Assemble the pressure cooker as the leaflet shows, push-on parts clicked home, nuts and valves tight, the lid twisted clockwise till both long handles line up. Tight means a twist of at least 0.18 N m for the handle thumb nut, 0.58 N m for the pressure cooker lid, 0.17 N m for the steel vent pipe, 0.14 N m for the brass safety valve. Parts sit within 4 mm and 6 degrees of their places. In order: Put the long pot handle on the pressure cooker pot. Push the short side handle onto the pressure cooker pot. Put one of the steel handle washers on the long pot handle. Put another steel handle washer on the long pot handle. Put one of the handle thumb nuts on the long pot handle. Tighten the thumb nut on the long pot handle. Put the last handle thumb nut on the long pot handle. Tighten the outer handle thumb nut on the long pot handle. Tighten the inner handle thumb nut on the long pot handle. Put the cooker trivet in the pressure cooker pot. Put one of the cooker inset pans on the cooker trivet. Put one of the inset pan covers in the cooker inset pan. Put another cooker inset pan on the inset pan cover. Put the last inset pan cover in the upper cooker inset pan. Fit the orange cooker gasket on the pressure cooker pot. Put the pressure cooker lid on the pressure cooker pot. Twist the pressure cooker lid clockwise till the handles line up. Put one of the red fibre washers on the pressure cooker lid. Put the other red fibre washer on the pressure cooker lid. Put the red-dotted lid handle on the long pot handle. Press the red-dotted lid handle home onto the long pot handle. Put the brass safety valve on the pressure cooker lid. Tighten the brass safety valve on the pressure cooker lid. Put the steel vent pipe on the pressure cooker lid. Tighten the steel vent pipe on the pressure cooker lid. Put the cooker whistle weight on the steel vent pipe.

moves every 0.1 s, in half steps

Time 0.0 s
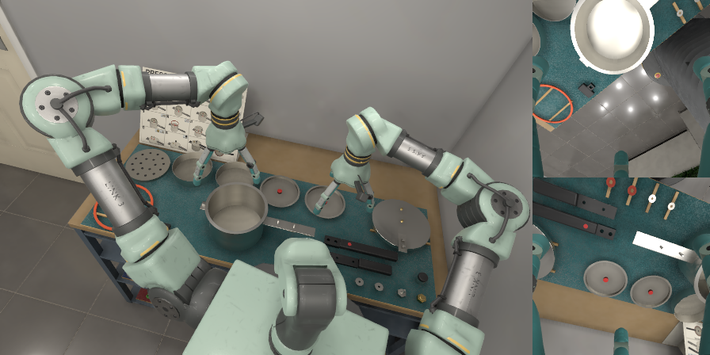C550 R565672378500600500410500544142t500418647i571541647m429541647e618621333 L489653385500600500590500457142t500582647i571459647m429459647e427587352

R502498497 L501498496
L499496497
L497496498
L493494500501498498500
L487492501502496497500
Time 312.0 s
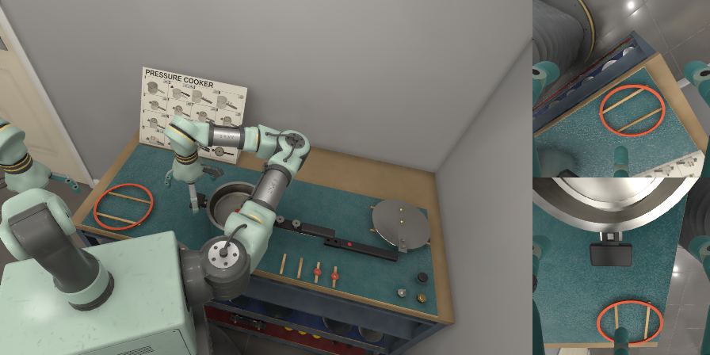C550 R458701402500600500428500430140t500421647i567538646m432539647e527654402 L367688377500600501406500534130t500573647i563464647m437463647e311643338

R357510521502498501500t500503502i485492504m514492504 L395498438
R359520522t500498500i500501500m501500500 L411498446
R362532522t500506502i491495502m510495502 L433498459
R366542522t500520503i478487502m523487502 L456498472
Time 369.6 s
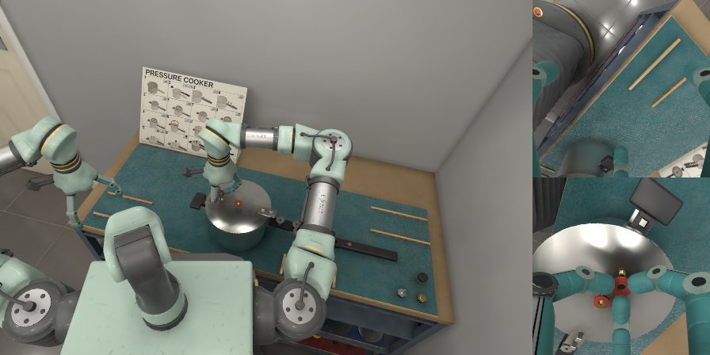C550 R483700399501600500529500596015t500484633i514508633m487508633e551637383 L397688380500600500417500556130t500573647i563464647m437463647e339644343

hold
Rt500519485i474486474m526486475
hold
Ri473486473m527485474
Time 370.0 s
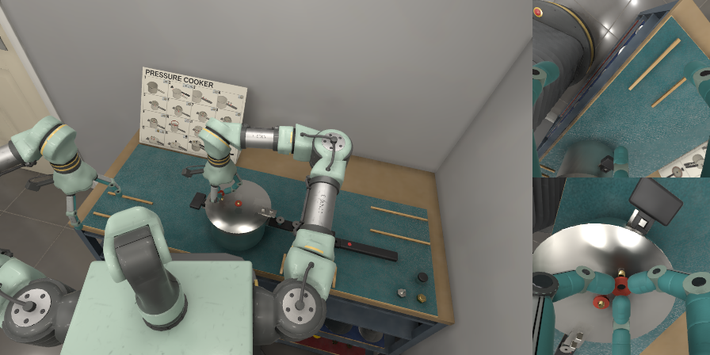C550 R483700399500600500529500596015t500484633i514508633m487508633e551637383 L396688380500600500417500556130t500573647i563464647m437463647e339644342

Rt500520484i472485472m527485473
R505498496
Rt500521483i472485471m528485471
Ri471485470
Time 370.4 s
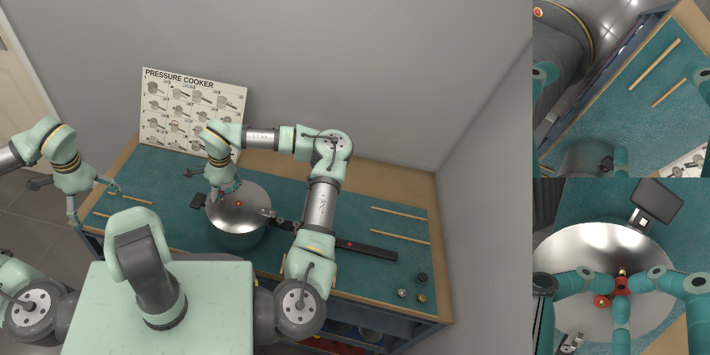C550 R484700399500600500529500596015t500484633i514508633m487508633e552637383 L396688380500600500417500556130t500573647i563464647m437463647e339644342

Rt500522482i471484469m529484470
hold
Rt500522481i470484467m529484468
Rt500523480m530484467
R503508499i469484466m530483466
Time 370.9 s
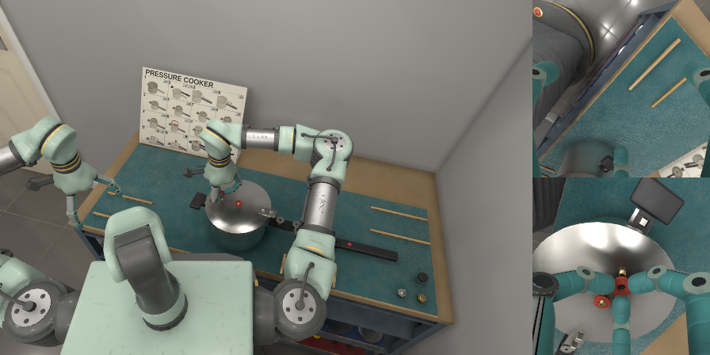C550 R484700399500600500529500596015t500485633i514508633m487508633e552637383 L396688380500600500417500556130t500573647i563464647m437463647e339644342

R504518501
R504526501
R504522501
R504518498
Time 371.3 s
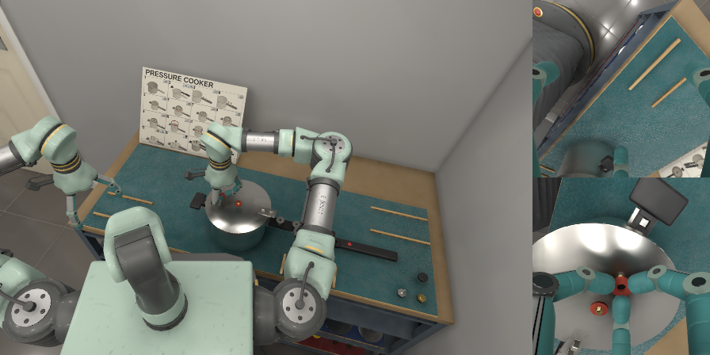C550 R484704399500600500529500596015t500485633i514508633m487508633e552640383 L396688380500600500417500556130t500573647i563464647m437463647e339644342

R504514498
R502514497
R502512497
R502508497
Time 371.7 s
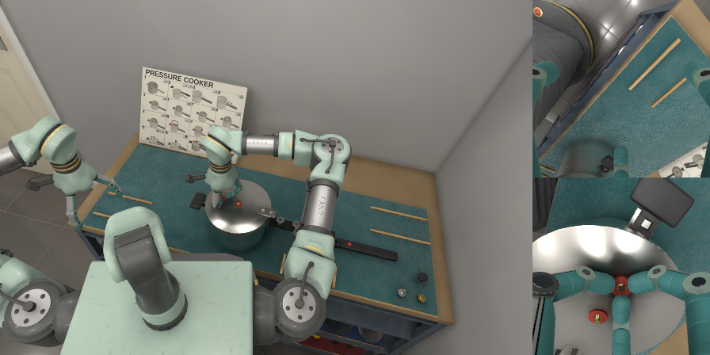C550 R484707399500600500529500596015t500485633i514508633m487508633e552641384 L396688380500600500417500556130t500573647i563464647m437463647e339644342

hold
hold
Rt500513491i481490485m519490485
Rt500499500i499500500m501500500
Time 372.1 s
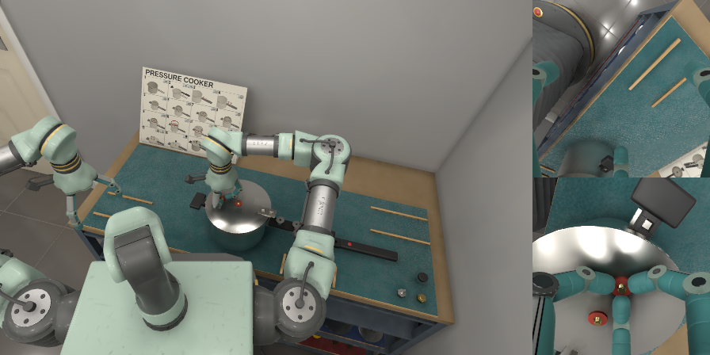C550 R484707399500600500529500596015t500485633i514508633m487508633e552642384 L396688380500600500417500556130t500573647i563464647m437463647e339644342

Rt500498500i501501500m499501500
Rt500497500i502502500m497501500
R501500498t500496500i504502500m496502500
Rt500494500i506503500m494503500
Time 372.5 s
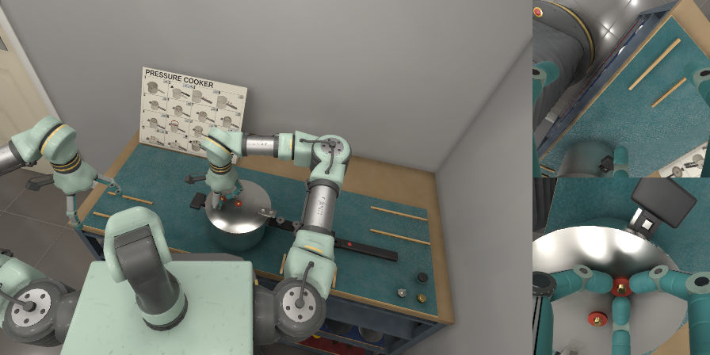C550 R484707399500600500529500596020t500482633i515509633m485509633e552642384 L396688380500600500417500556130t500573647i563464647m437463647e339644343

Rt500496500i504502500
Rm496503499
Rm498501499
Rm500500499
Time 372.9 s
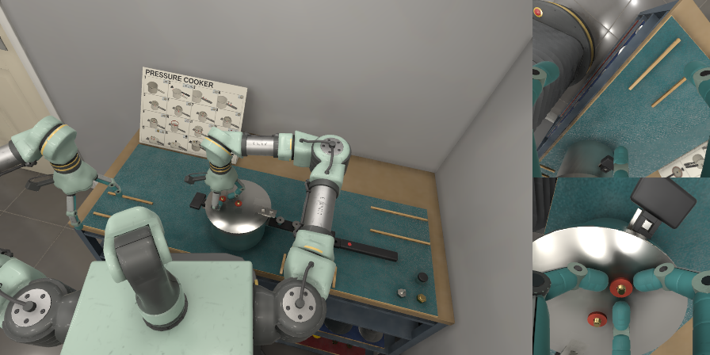C550 R484707399500600500529500596029t500478633i519511633m480511632e552642384 L396688380500600500417500556130t500573647i563464647m437463647e339644343

R504492498i500500499
R504480498
R502470497
R501466498501500503500
